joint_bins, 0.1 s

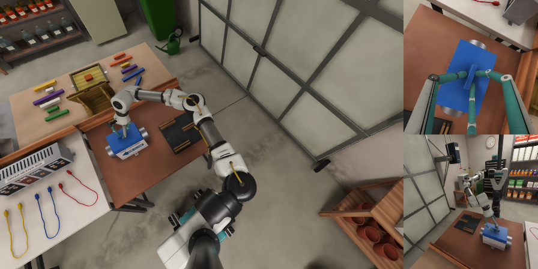R joints 91 21 -99 57 -70 65 -135, 700 28 970, 10 37 -92, 97 -24 0, 26, tips 0 -18 201, 17 10 201, -16 14 201. Torso joints 389. Camera 43 -46 1894, 33 -29 -90, -65 -76 0

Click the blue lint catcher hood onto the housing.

132 132 129 136 126 125 132 58 128 127 128 128 128 128 128 128 128 128
